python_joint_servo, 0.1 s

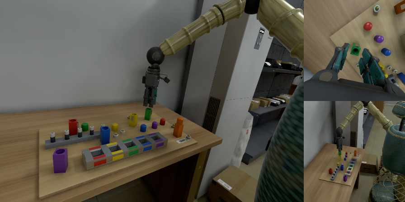R joints 133 16 35 105 -48 -51 18, 720 -64 108, 0 0 -100, -56 83 0, 40. Torso joints 503. Camera 162 448 355, 69 -65 -30, -65 -75 13
arm.servo_j([2.328, 0.286, 0.612, 1.828, -0.846, -0.886, 0.306])
arm.gripper.move(0.040)
torso.move(0.503)

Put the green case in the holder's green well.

arm.servo_j([2.319, 0.282, 0.605, 1.828, -0.851, -0.873, 0.307])
